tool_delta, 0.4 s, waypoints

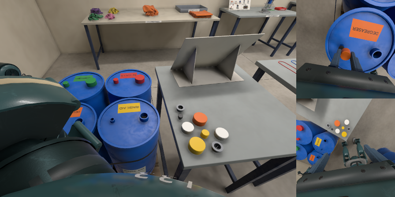R 212 19 242, 0 100 0, 77 0 -64, 110. L -430 429 337, 0 100 0, 100 0 8, 29. Base. Head 40 44. Camera 497, 0 69 72, 100 0 0

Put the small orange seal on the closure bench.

R500500500 L530659477500500500471 B500500500
